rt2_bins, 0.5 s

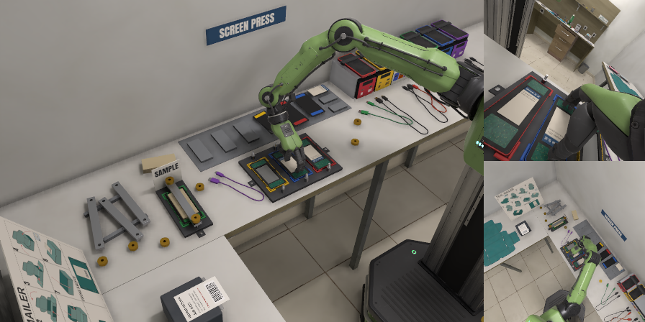R 417 -442 36, 0 0 -100, 2 100 0, 84, tips 15 -3 124, 24 97 125, 6 97 126, -10 41 60. Base. Camera 1139 428 1128, -37 -61 -70, -85 53 -1

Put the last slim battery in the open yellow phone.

0 128 128 167 128 128 128 31 128 128 128 127 127 128 128 128 128 128 127 132 128 128 128
